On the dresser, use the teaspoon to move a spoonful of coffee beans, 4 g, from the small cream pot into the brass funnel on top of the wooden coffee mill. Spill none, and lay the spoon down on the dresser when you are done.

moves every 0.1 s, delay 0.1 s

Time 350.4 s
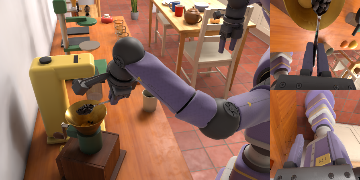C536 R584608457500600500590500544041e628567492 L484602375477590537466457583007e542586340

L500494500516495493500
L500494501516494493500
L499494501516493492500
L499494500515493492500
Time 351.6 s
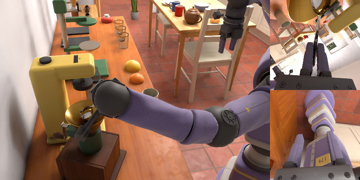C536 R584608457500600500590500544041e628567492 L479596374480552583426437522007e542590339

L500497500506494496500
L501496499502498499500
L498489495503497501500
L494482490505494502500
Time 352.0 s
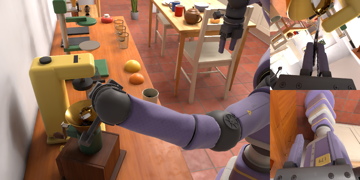C536 R584608457500600500590500544041e628567492 L478595374475546585422439510007e543592338

L491482484507491502500
L488485480508489502500
L489491482507490502500
L491495486506492502500
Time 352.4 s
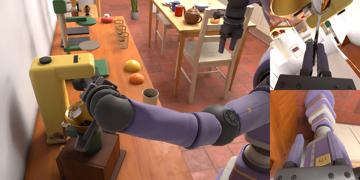C536 R584608457500600500590500544041e628567492 L472588366462536585423437493007e542590339

L496497492
hold
hold
hold
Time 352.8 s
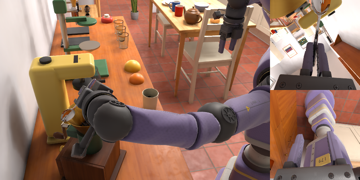C536 R584608457500600500590500544041e628567492 L470587363458532585424436486007e541589340

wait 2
L510500502497500502500
L518500504492500504500
L525500506489501505500
L528502508486501505500
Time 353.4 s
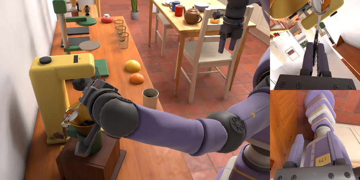C536 R584608457500600500590500544041e628567492 L473587363456536582426433490007e545592334

L529506511484500504500
L529508514483500504500
L529511515483500503500
L529515516483499501500
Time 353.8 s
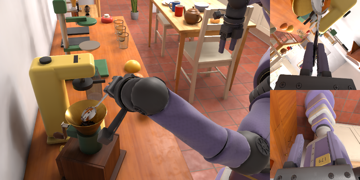C536 R584608457500600500590500544041e628567492 L485590368453551572431428507007e554596326

L527518516482498500500
L525520516482498499500
L522522515483497498500
L519523514483497497500
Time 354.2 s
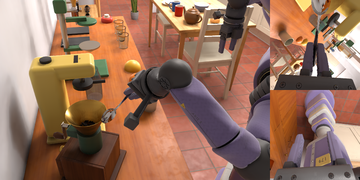C536 R584608457500600500590500544041e628567492 L496598375451568554431432524007e557598324

L515523512483497496500
L511524510483496496500
L508524508484495495500
L506524507484495494500
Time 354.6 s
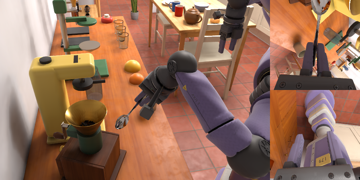C536 R584608457500600500590500544041e628567492 L502609381453582531426444536007e554596326

L505526506484494494500
L505527506485494493500
L504527505486494493500
L503528505486493492500
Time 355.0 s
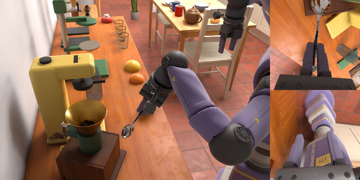C536 R584608457500600500590500544041e628567492 L504621383460591506417461540007e546595333

Re497501500 L503531504486492491500e482499524
L503533504487493491500
L502536504488493491500
L502541503488492491500
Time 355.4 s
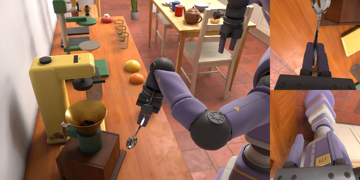C536 R584608457500600500590500544041e628567492 L504636385474595482409481537007e539596342

L501545503490493492500
L501545502493495494500
L502540501496497497500
L502534500
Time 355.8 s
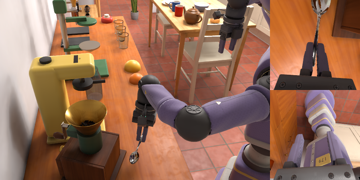C536 R584608458500600500590500544041e628567492 L504656387489593465404499528007e533602353

L502525500
L502517500501500500514
L501508500
hold
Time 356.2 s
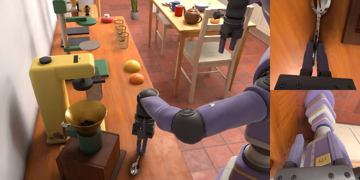C536 R584608457500600500590500544041e628567492 L504668387490593464404500527007e533607356

L501499500
hold
hold
hold
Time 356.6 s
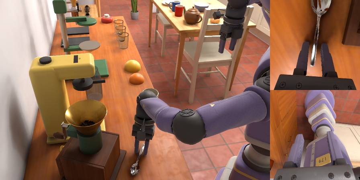C536 R584608457500600500590500544041e628567492 L504669387490593465404500527021e533607356

L502499500
L502498501
hold
hold
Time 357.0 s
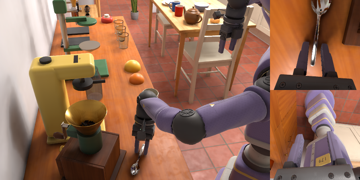C536 R584608457500600500590500544041e628567492 L504669387490593465404500527021e533607356

hold
L502485500e498492502
L503470500
L509460499
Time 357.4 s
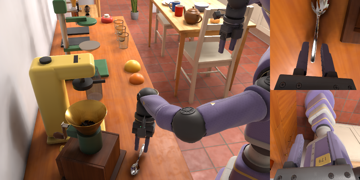C536 R584608457500600500590500544041e628567492 L504664387490593465404500527021e533606355

L517456497499500500517
L529460495
L538467494500500500534
L537476493
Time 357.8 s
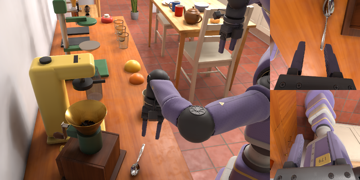C536 R584608457500600500590500544041e628567492 L513647386489593465404499528041e535600350

L531485494
L519492497
hold
hold
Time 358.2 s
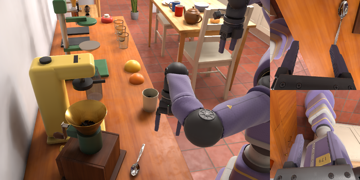C536 R584608457500600500590500544041e628567492 L524641384489593465404499528055e537598345

hold
hold
hold
hold
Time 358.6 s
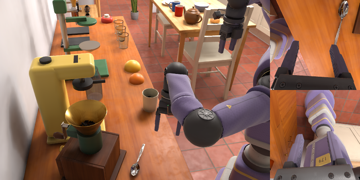C536 R584608457500600500590500544041e628567492 L524641384490593464404500527055e537598345

hold
hold
hold
hold
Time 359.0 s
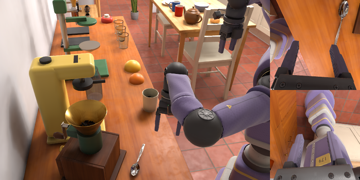C536 R584608457500600500590500544041e628567492 L524641384490593464404500527055e537598345

done
